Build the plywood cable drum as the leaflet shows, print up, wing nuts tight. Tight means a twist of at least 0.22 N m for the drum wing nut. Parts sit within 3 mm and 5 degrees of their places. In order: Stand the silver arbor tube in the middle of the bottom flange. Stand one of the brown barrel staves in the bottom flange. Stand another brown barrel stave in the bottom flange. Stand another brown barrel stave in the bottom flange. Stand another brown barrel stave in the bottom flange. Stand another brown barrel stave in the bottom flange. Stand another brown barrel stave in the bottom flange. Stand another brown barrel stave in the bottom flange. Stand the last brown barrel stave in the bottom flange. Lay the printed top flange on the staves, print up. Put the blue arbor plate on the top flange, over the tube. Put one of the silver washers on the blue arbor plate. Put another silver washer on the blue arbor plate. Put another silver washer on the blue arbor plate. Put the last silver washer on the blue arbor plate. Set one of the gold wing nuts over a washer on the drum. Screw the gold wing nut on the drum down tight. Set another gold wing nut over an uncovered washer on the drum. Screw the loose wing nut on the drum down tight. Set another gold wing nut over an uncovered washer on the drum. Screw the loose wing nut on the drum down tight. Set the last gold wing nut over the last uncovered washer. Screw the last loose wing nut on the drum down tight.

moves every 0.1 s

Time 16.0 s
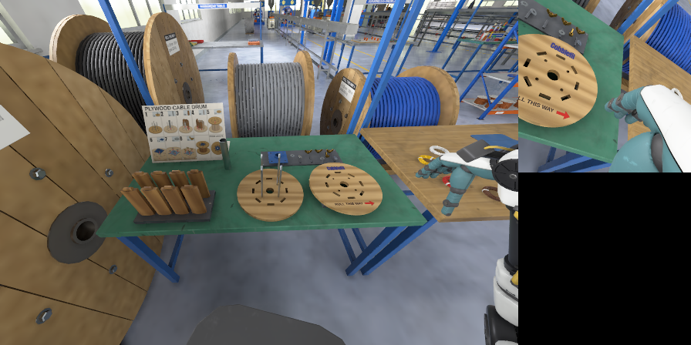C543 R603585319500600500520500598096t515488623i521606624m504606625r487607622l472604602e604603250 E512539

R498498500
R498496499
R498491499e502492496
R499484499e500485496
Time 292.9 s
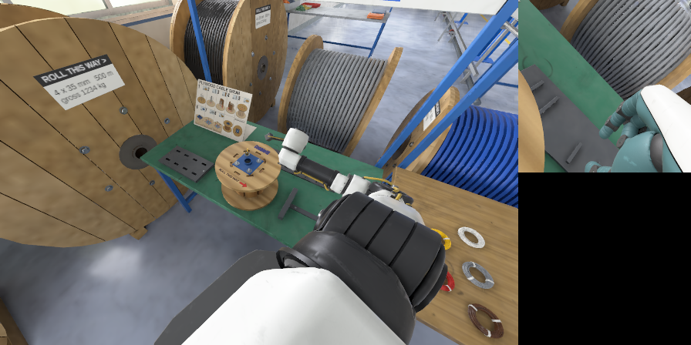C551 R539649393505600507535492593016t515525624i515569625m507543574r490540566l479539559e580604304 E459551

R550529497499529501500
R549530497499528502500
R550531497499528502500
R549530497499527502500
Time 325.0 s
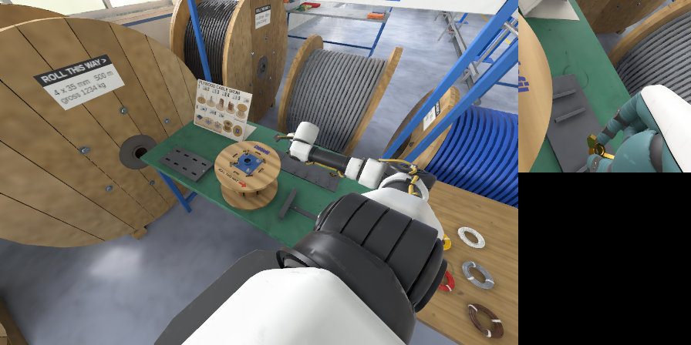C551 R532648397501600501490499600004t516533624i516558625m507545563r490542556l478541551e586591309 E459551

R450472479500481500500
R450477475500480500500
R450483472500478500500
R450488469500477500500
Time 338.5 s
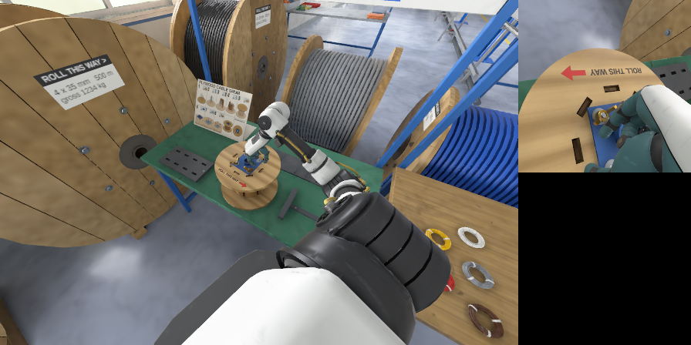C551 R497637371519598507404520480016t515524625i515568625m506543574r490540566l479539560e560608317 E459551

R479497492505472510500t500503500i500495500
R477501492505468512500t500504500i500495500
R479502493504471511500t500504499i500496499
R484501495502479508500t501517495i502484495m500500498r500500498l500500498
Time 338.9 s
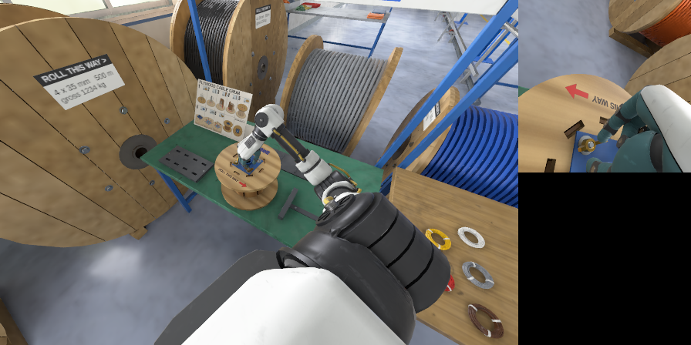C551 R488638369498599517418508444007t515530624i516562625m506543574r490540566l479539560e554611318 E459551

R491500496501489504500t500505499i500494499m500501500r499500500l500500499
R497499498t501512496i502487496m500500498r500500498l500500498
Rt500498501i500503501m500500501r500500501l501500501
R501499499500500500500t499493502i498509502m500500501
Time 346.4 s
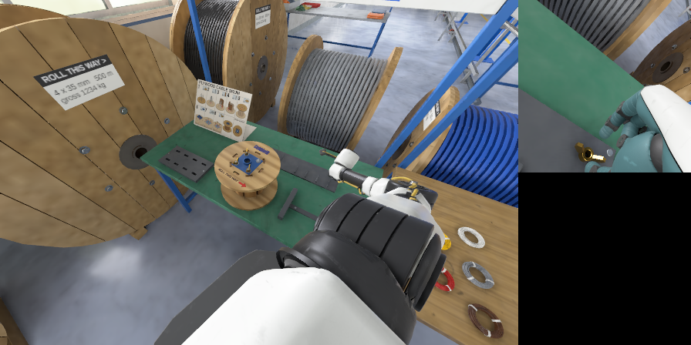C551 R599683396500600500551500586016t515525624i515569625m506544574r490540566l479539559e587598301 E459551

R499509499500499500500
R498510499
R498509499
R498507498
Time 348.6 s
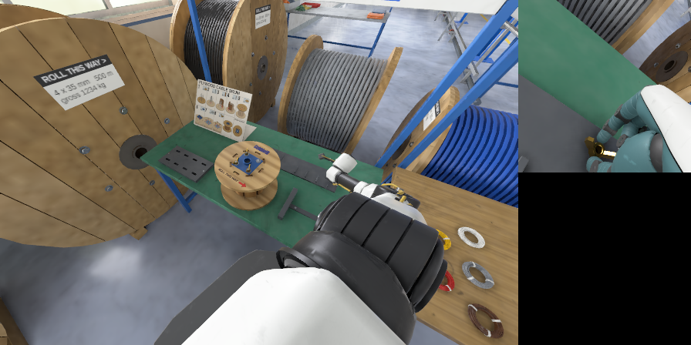C551 R599689396500600500551500586007t515531624i516562625m506544574r490540566l479539559e582604301 E459551

Rt499503500i500495500
Rt499503500i500495500
Rt500501500i500498499
Rt501505499i501494498m500500499r500500499l500500499
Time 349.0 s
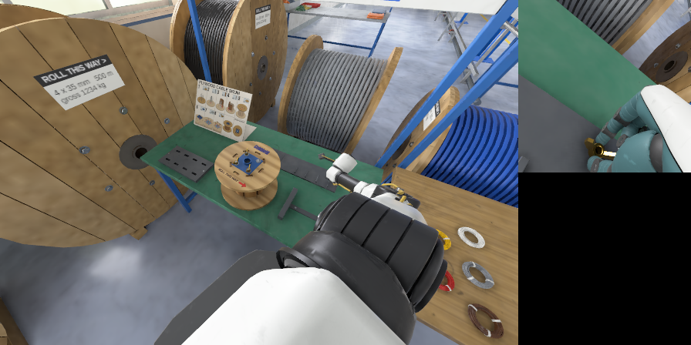C551 R599689396500600500551500586006t515531625i516559626m506544574r490540566l479539559e582604301 E459551

Rt502510497i502491496m500500497r500500497l501500497
Rt502511496i502490496
Rt501512497i501489497m500500497r500500497
Rt501509498i501491498m500500497r500500497l501500498
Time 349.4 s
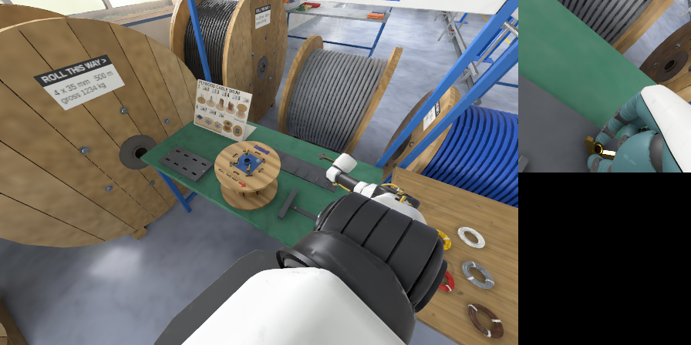C551 R599689396500600500551500586004t515533624i516558625m506544571r490540563l479539556e582604301 E459551

Rt500505499i500495499m500500497l500500498
Ri501496499m500500497r500500497l500500498
Rm500500497r500501498l500501498
hold
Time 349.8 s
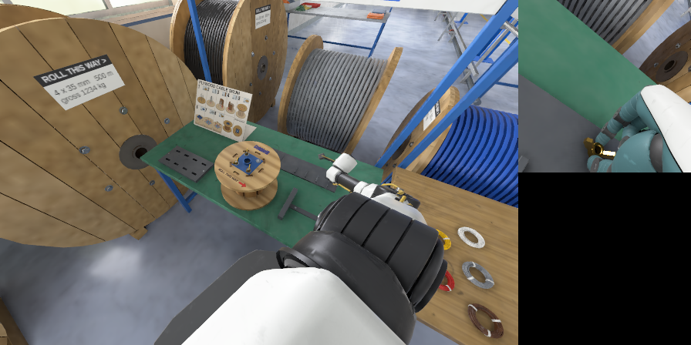C551 R599689396500600500551500586005t515532624i516558626m506544567r491540559l479540554e582604301 E459551

R498497499r499502499
R498495499
R498491499
R495486499500499500500t501505499m500500501l500500501
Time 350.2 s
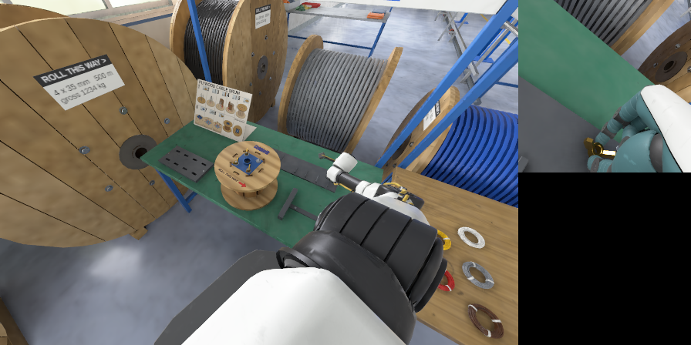C551 R598687396500600500551500586005t515532624i516559626m507544566r490542559l479540553e583603301 E459551

R487481500500498500500
R477478501500496500500
R465475502500493500500
R456475503500491500500
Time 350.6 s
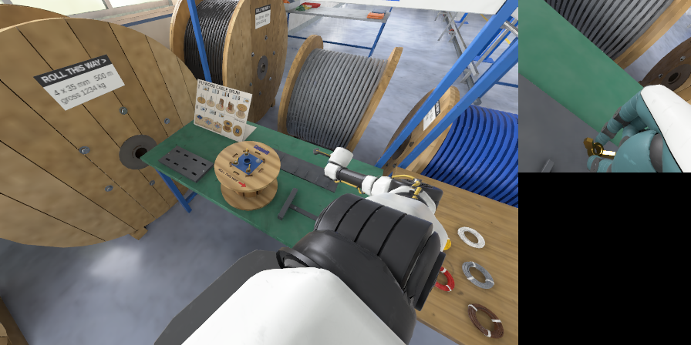C551 R587678397500600500544500590005t515532624i516559626m507544567r490542559l478540554e589596301 E459551

R450475503501491500500
R447474503501490500500
R447473502501489500500
R447472502500488500500t501507498i500494498m500500499
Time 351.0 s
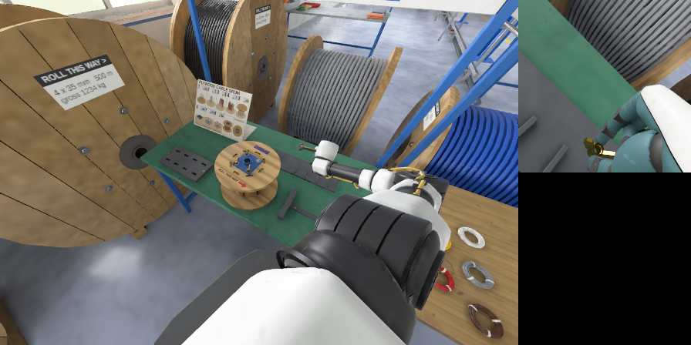C551 R566668398500600502530498595005t515532624i516559626m507544567r490542559l478540554e590591303 E459551

R447471501500488500500t501505498i500496498l500500499
R449469500501488500500
R450468498501487500500t501505499l501500500
R451467497500486501500
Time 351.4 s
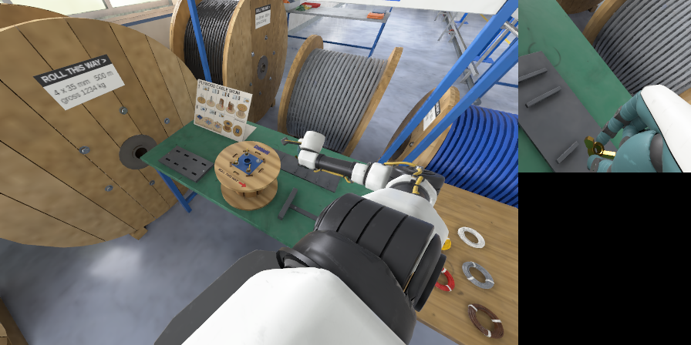C551 R545656398500600503512497599005t516532624i516559625m507544566r490542559l478540553e589590306 E459551

R451466494500485501500
R452467491501484500500
R451471487501483500500
R449475484501481501500
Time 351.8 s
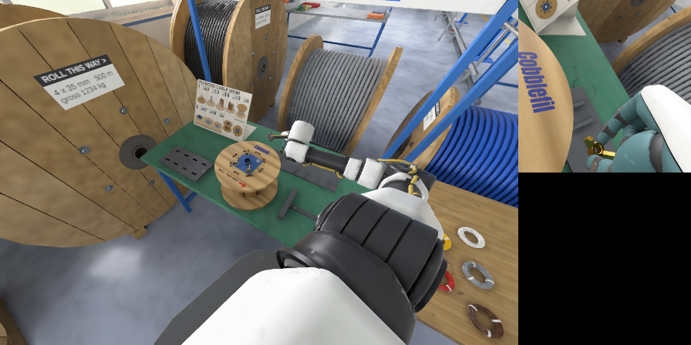C551 R525643394499600504488496599005t516532624i516559625m507544566r490542559l479540554e586591309 E459551

R449481482500480501500
R449487481500480501500
R453493481500482501500
R460497483501484501500
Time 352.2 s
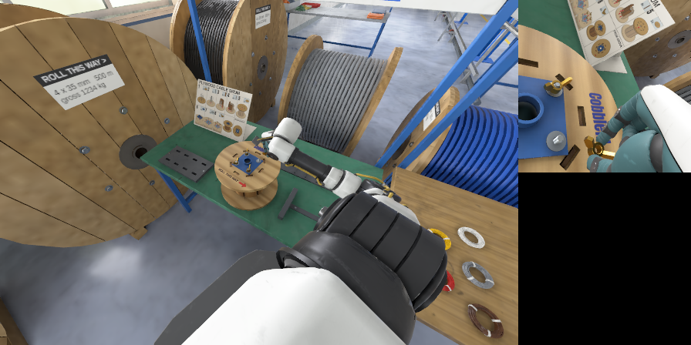C551 R505638386496600504462495592005t516532624i516559625m507544566r490542559l479540554e575607307 E459551

R472499488501488500500
R482500492500492500500
R492500496
R497499498
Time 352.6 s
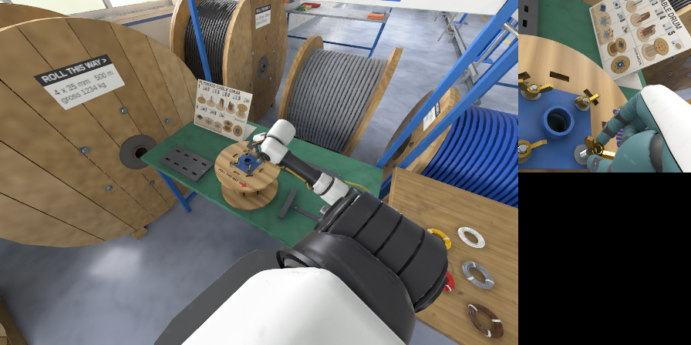C551 R498639383496600504453495588005t516532624i516559625m507544566r490542559l479540554e567614305 E459551

hold
hold
R498500499500500499500
R498502499500500498500
R497504499500500497500
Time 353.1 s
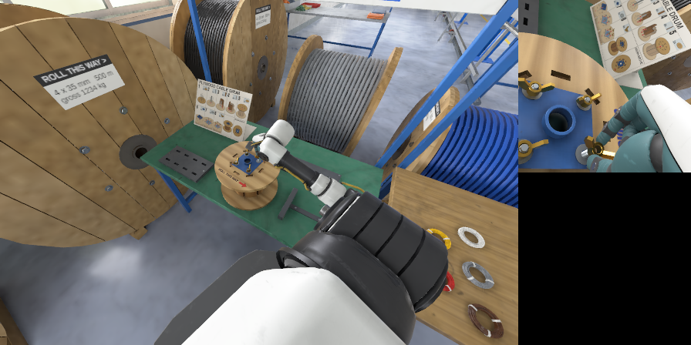C551 R498640383498600503453496588005t516532624i516559625m507544566r490542559l479540554e565615305 E459551

R498503500500500497500
R498502500
R499501500t499505498i501495499m500500501r500500501
R500502499
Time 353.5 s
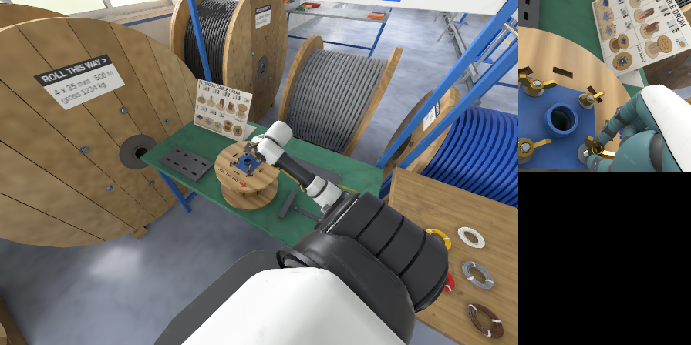C551 R498641383499600503452497588004t515532624i516559625m507544567r490542559l479540554e562618304 E459551

R500502498
R499503498
R498503499t501503500
R499503499
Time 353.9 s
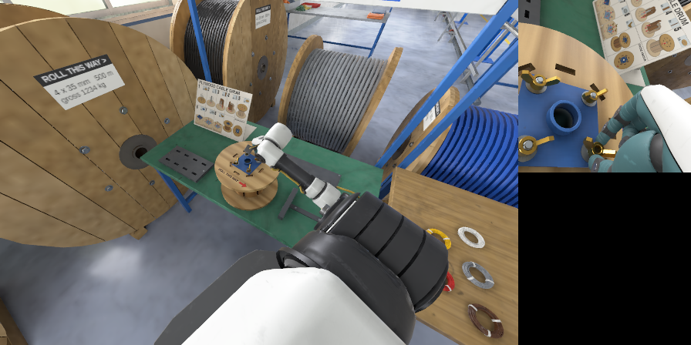C551 R498643383500600503452497588004t514532624i516559625m507544567r490542560l479540554e562618303 E459551

hold
R499500499
Rt501505498i500494498m500500499r500500499
Rt501507498i501492498l500500499
Rt501508498i501491497m500500498r500501498l500501498
Rt502509498i502490497m500500497r500501498
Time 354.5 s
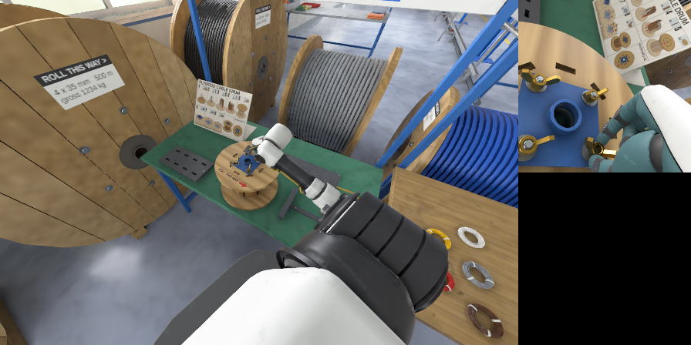C551 R498643383499600503452497588004t514533624i516559625m507544566r490542558l479541552e562619303 E459551

Rt501504499i501495499m500500499r500500499l500500499
R499499499t501500500i500501500m500500501r500499501l500499501
Rt500498500i499503500
Rt500496500i499504500
Rt500489500i499512500m500500502r500500502l501500502
Rt501481500i500521499r500498503l501498503
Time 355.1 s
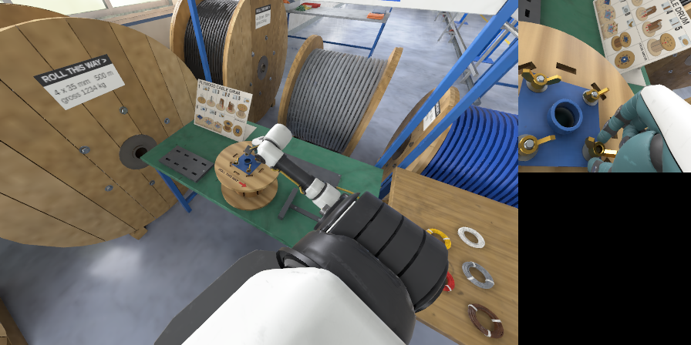C551 R498644383499600503452497588012t514528624i515564626m507544567r490542559l478540554e562619303 E459551

Rt501485500i500517499m500500502r500498503l501498503
Ri500510500m499500505r500498503l500499503
Rt500497500m499500505r500500502
Rm500499505r500500502
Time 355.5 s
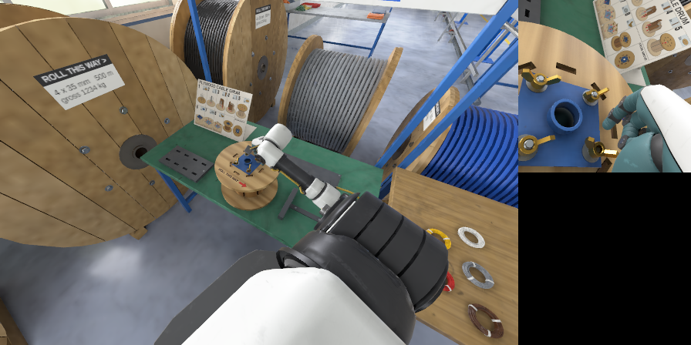C551 R498644383499600503452497588035t515513624i515582625m506544572r490539563l479539557e562619303 E459551

Rr500500502l501500502
Rr500500502
R499498499l500500501
R499497499r500501501l500501501
R499494499
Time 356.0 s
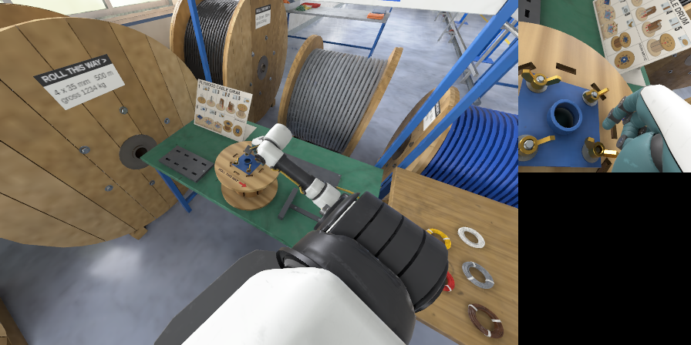C551 R498643383499600503452497588035t515512624i515582626m506543574r490540566l479539559e562619303 E459551

R499489499
R500486500499495499500
R502485501497486498500
R504487503495475496500
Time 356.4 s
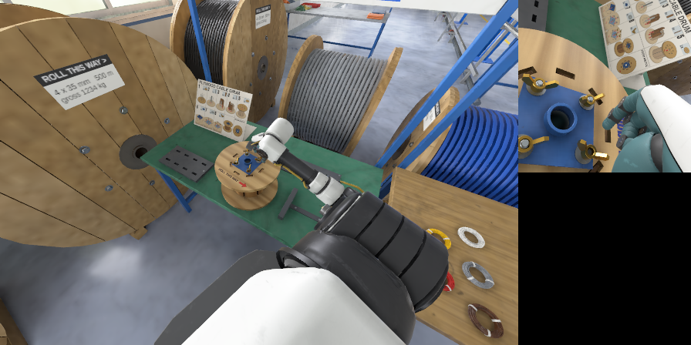C551 R498639383501600502445499583035t515512624i515582626m506543574r490540566l479539560e566614307 E459551

R506491505493464494500
R507494506492457492500
R506494505493454490500
R504495503495459491500
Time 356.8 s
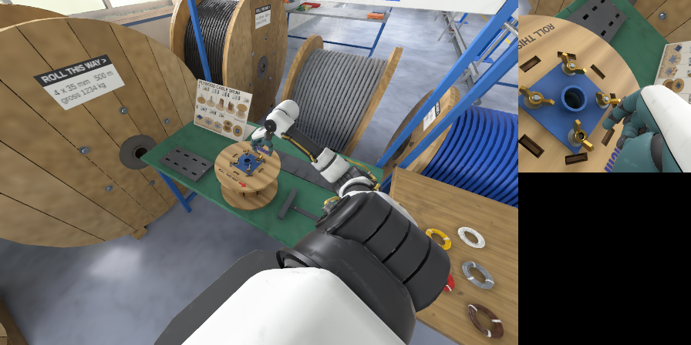C551 R502636385514599495409514539035t515512624i515582626m506543574r490540566l479539560e564605318 E459551

R502496501497467493500
R502497500498479495500
hold
R501498499500498499500
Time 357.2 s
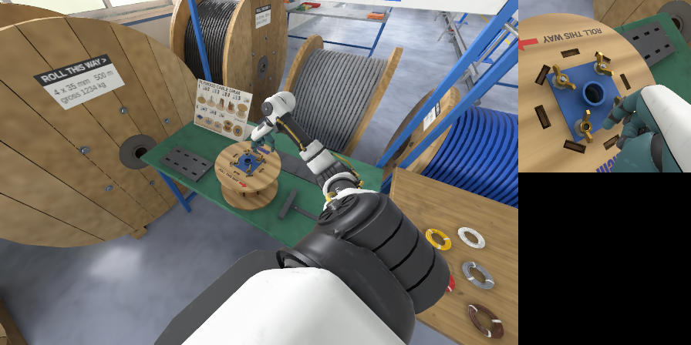C551 R503635386522598498403522507035t515512624i515582626m506543574r490540566l479539560e555605322 E459551

hold
hold
hold
hold
hold
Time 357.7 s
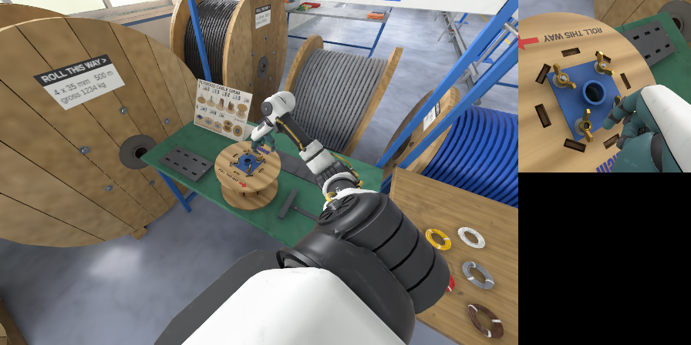C551 R503635386522597498403522507035t515512624i515582626m506543574r490540566l479539560e554605322 E459551

R500500499
hold
hold
R499498498
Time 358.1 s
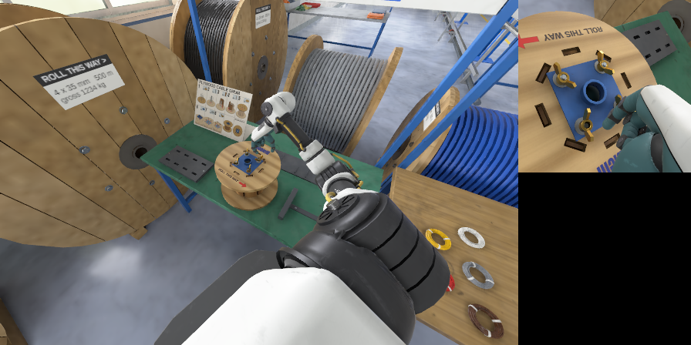C551 R504636386522597498403522507035t515512624i515582626m506543574r490540566l479539560e554605322 E459551

hold
hold
R500503498
R500507498
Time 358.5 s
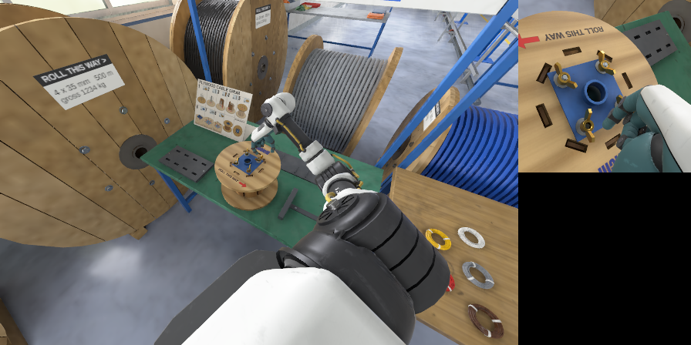C551 R504637386522597498403522507035t515512624i515582626m506543574r490540566l479539560e555606322 E459551

R500508498
R501506499
R510502501
R519499501
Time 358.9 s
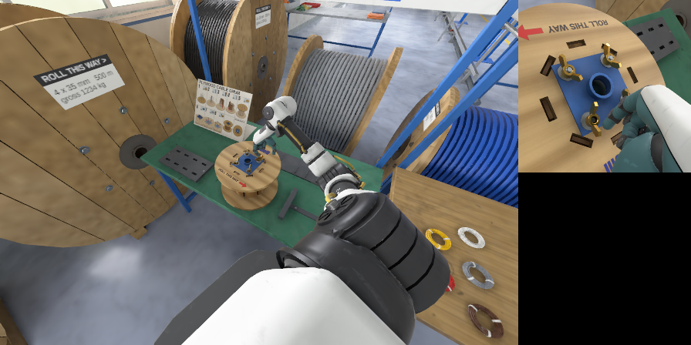C551 R507640387522597498403523507035t515512624i515582626m506543574r490540566l479539560e556606321 E459551

R521498493
R516498481
R504498474
R492498473i501497500
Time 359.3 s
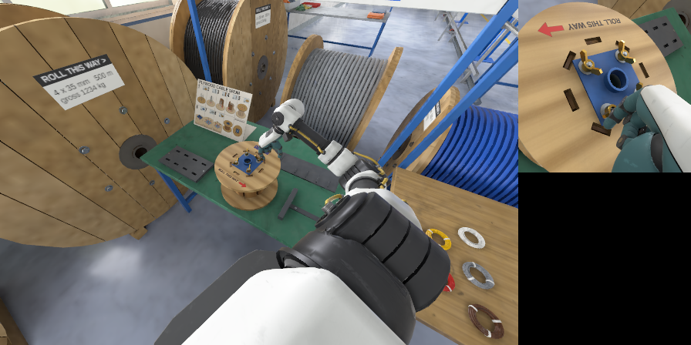C552 R511640380522597499403522507035t515512624i514582625m506543574r490540566l479539560e569599318 E459551

R480499481i501497500
R474499492i501499500
R474499508i501502500
R480499519
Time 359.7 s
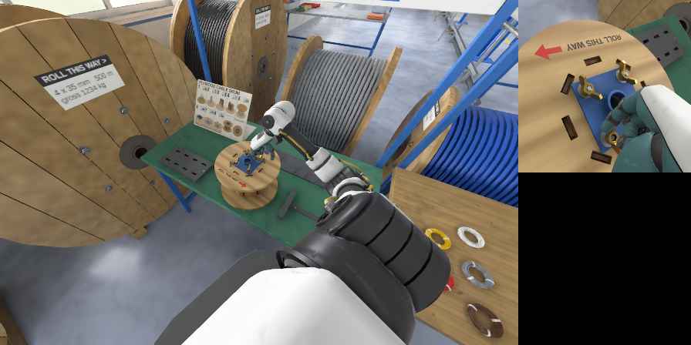C551 R502640379522598498403522507033t515513624i516577625m506543574r490540566l479539560e561606318 E459551

R493500525i500505500
R506499524
R519498517i499505500
R526498506i499502500
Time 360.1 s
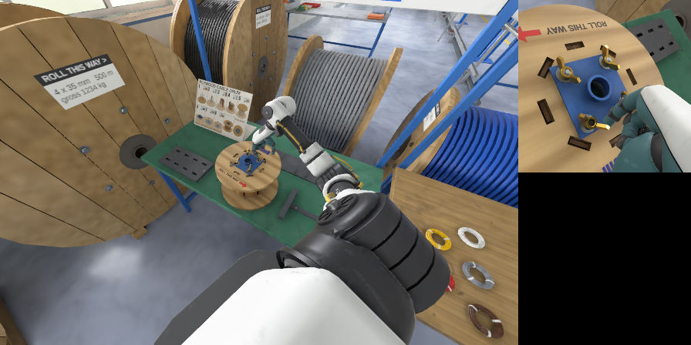C551 R506640387522597498403522507037t515513624i516585625m506543574r490540566l479539560e555606321 E459551

R525499491i499499500
R518499480
R505498473i499495500
R492498472i500493500
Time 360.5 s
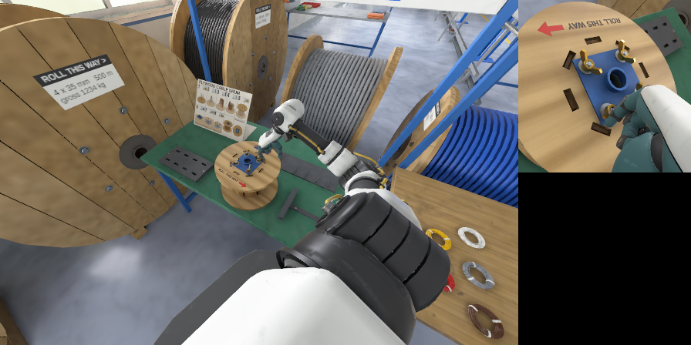C552 R511640380522597499403522507037t515512624i513585625m506543574r490540566l479539560e569600318 E459551

R480499480i501493500
R474500492i502496500
R474499507i502501500
R480499518i501504500
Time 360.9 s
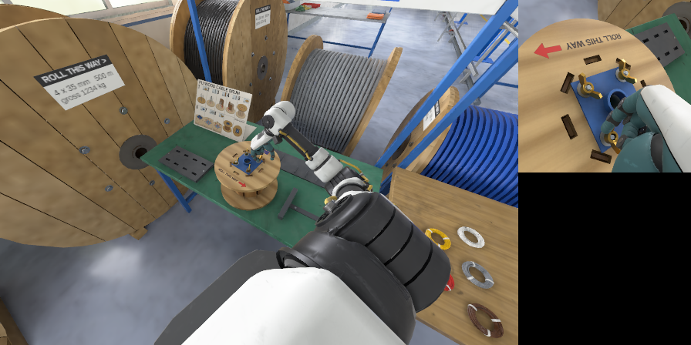C551 R502640379522597498403522507032t515513624i516575625m506543574r490540566l479539560e561607318 E459551

R493499523
R506499523i499506501
R518499516i499506501
R525499506
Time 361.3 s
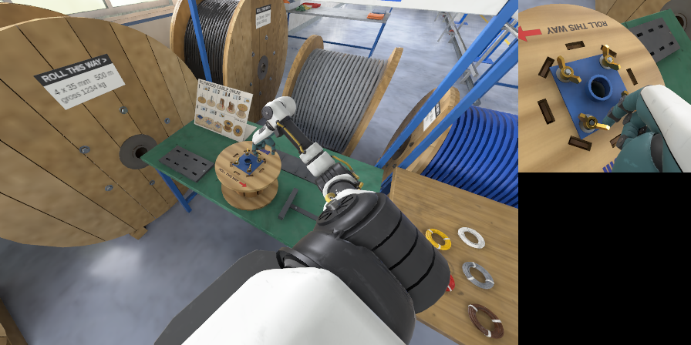C551 R506640387522598498403522507036t515513624i516585626m506543574r490540566l479539560e555606321 E459551

R525499492i499499500
R519498480
R505498473i499495500
R492499472i500494500
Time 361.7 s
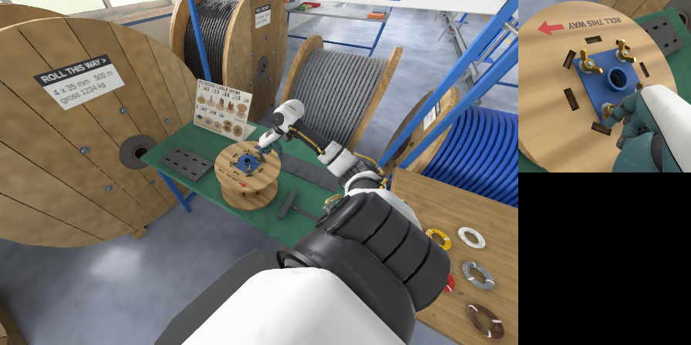C552 R511640380522597499403522507037t515512624i513585625m506543574r490540566l479539560e569600318 E459551

R480499480i501494500
R474499491i502496500
R474499506i502500500
R480500518i501503500
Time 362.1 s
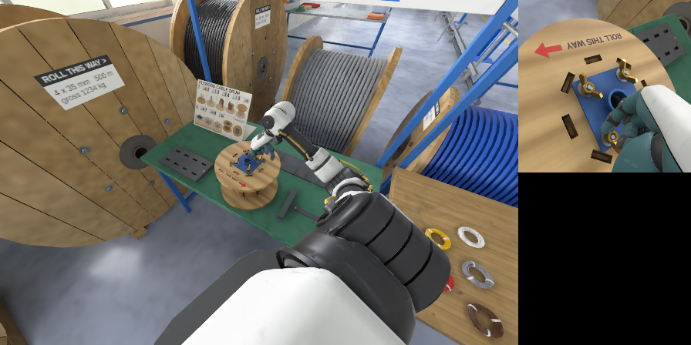C551 R502640379522597498403522507032t515513624i516575625m506543574r490540566l479539560e561607318 E459551

R493500524i500505500
R505499524i499507500
R517498516i498508500
R525499506
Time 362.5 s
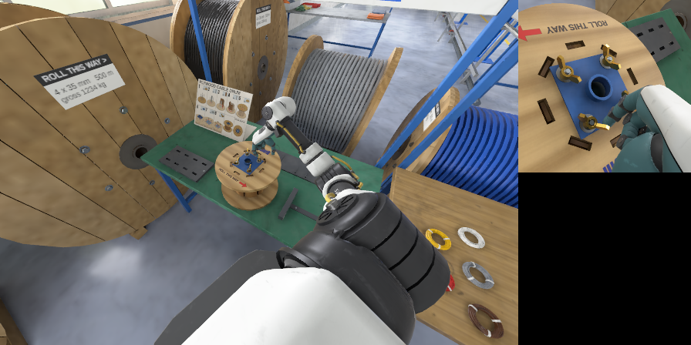C551 R506640387522597498403522507037t515513624i515585625m506543574r490540566l479539560e555606321 E459551

R525499492
R519498480
R505498472i500495500
R492499472i501494500
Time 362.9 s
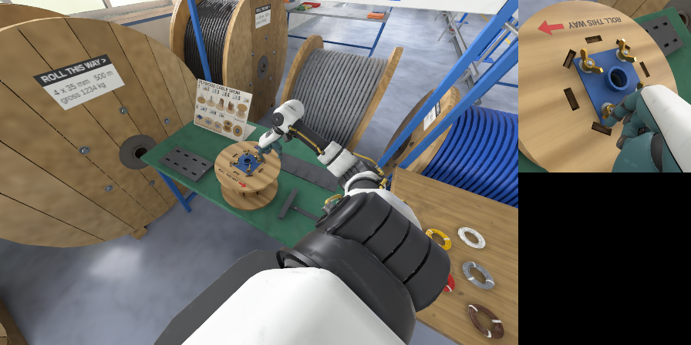C552 R511640380522597499403522507037t515513624i513585625m506543574r490540566l479539560e569600318 E459551

R480499480i502493500
R474499491i502496501
R474499506i501500501
R480500517i500503501
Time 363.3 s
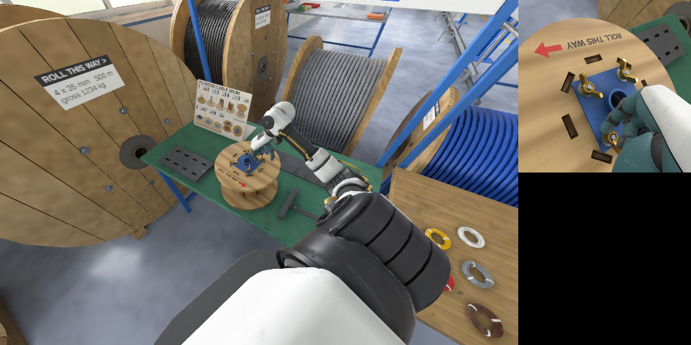C551 R502640379522597498403522507032t515513624i516575625m506543574r490540566l479539560e561607318 E459551

R493500523i500505500
R505499524i499507500
R517498517i499508500
R524499506
